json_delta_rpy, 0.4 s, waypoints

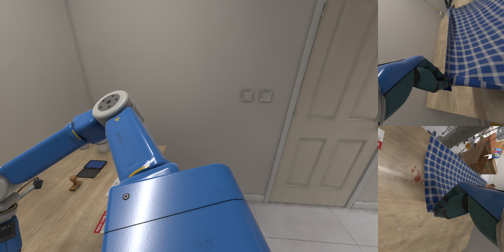R 582 -316 1042, 64 0 -77, -64 55 -53, 0, tips 12 37 126, 21 50 125, 4 51 126. L 603 263 1040, 30 0 -95, -47 87 -14, 0, tips 16 -42 124, 22 -50 125, 4 -52 125. Base. Head -86 25. Camera 59 -92 1546, 6 -90 -42, -100 -7 0

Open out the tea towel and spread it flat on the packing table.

{"right": {"position": {"x": 42.9, "y": 3.6, "z": -57.7}, "rotation": {"roll": -2.5, "pitch": -3.8, "yaw": 2.8}, "thumb": {"thumb_x": 5.0, "thumb_y": 20.1, "thumb_z": -6.3}, "index": {"index_x": -1.0, "index_y": -10.8, "index_z": -4.1}, "middle": {"middle_x": 1.1, "middle_y": -7.3, "middle_z": -4.3}}, "left": {"position": {"x": 71.7, "y": 4.6, "z": -61.2}, "rotation": {"roll": 0.8, "pitch": -4.2, "yaw": 0.3}, "thumb": {"thumb_x": 0.0, "thumb_y": -13.0, "thumb_z": -5.0}, "index": {"index_x": -2.5, "index_y": 9.8, "index_z": -4.3}, "middle": {"middle_x": 0.4, "middle_y": 4.7, "middle_z": -2.2}}, "base": {"forward": -0.1, "left": 0.0, "turn_left": 0.0}}
